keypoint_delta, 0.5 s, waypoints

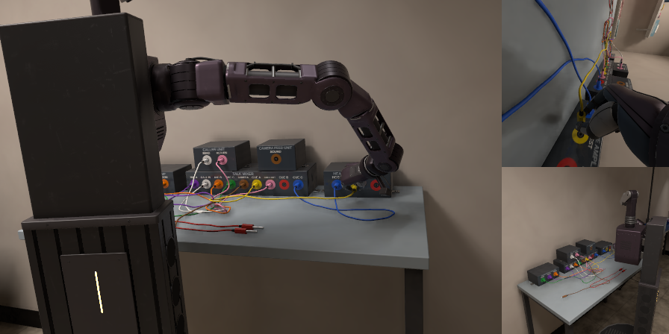R 278 320 1188, 24 61 76, -95 0 31, 3, tips 12 28 104, 13 50 105, 6 38 53, -8 36 47, -18 35 43. Base. Camera 363, -2 19 98, 100 8 0

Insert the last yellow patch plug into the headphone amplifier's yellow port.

R498498511504502496513502495t501521492i505479490r500500500l501499501 B500500500
